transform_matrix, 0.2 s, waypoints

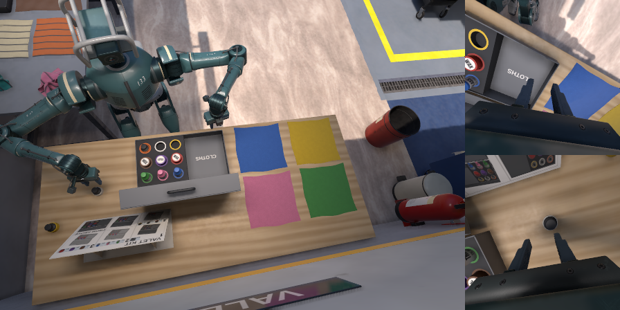R 397 -322 124, 16 -5 -99, -29 -96 0, 46. L 365 319 205, 2 -1 -100, 1 100 -1, 36. Base. Camera 829 85 1287, -25 22 -94, 41 91 10
right matrix: 0.942 -0.295 0.158 0.397 -0.290 -0.956 -0.052 -0.322 0.166 0.003 -0.986 0.124; gripper: 0.046
left matrix: -1.000 0.006 0.018 0.365 0.006 1.000 -0.012 0.319 -0.018 -0.012 -1.000 0.205; gripper: 0.036
base: 0.000 0.000 0.000

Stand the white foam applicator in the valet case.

right matrix: 0.942 -0.295 0.160 0.404 -0.290 -0.955 -0.055 -0.348 0.169 0.005 -0.986 0.098
left matrix: -1.000 0.008 0.024 0.366 0.008 1.000 -0.012 0.319 -0.024 -0.012 -1.000 0.206
